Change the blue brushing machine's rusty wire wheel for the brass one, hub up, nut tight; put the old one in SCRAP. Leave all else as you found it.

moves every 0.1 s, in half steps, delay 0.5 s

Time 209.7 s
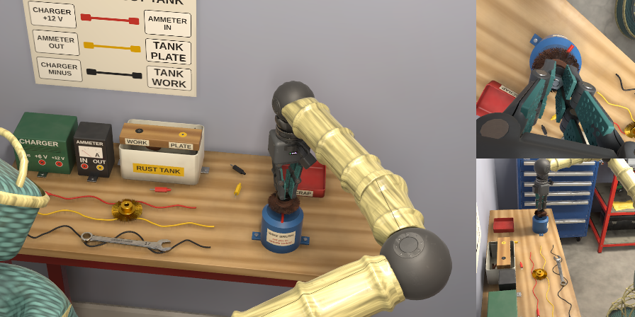C539 R538792582500600500403500475013e582733469

hold
R499498499
R499498499500506500500
R497498500500542500500e499496501
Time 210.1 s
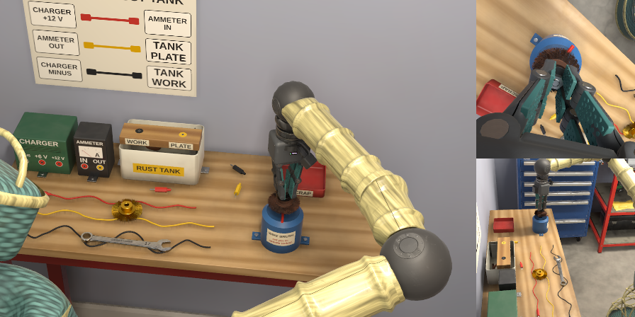C539 R538792582500600500403500474013e582733469

R499500501500582500500
R497500500499600501500
R497498500499604501500e492482499
R499498501500604500500
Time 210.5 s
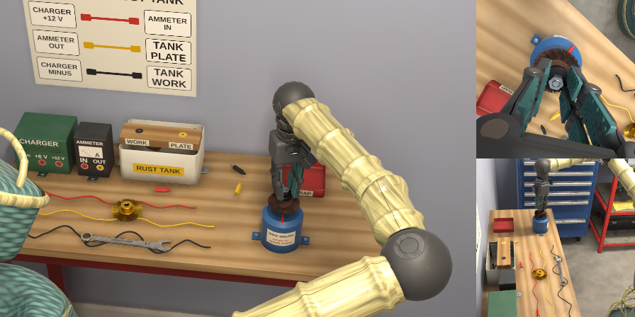C539 R538792582500600500403500475024e582733469

R500500500500604500500
R497498500500602500500e490478498
R497498500500602500500
R500500500499604501500
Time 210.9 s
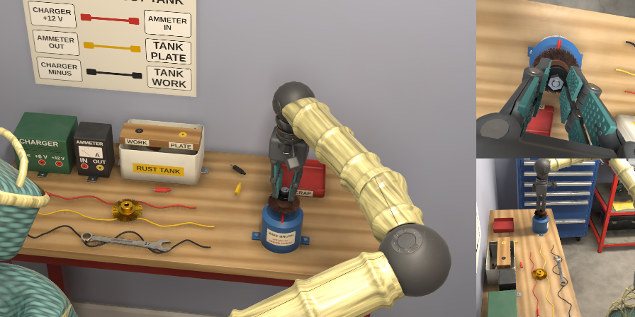C539 R538792582500600500406500534024e581731469

R500498500499604501500e486474499
R497498500500604500500
R497498500500604500500e483470499
R497498500500606500500
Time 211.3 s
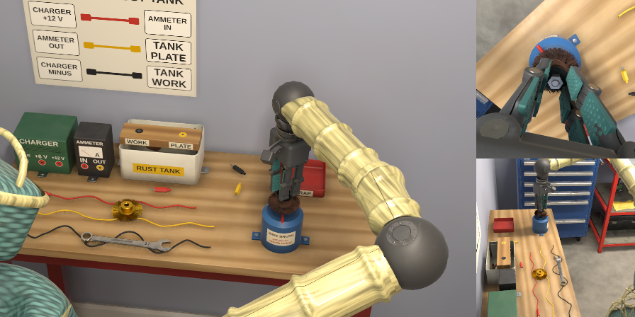C539 R538792582500600500457500590024e579726468

R497498500499606501500e479466500
R499498501500608500500
R500498500500608500500e474462501
R499498499500608500500
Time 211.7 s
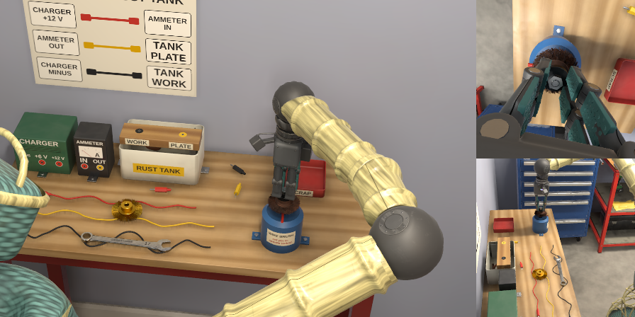C539 R538792582500600500534500594024e576720468

R497500500499608501500e467458502
R499498501499610501500
R499498501500612500500e459450505
R499496501500612500500
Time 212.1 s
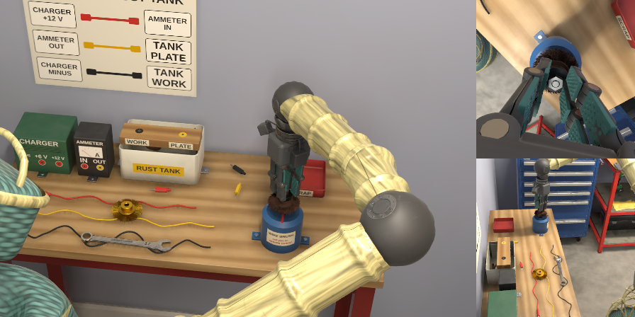C539 R538792582500600500591500540024e571712468

R499500499499612501500e447446510
R500500500499614501500e440446511
R500498500500616500500e433444514
R497496500500618500500e425442518
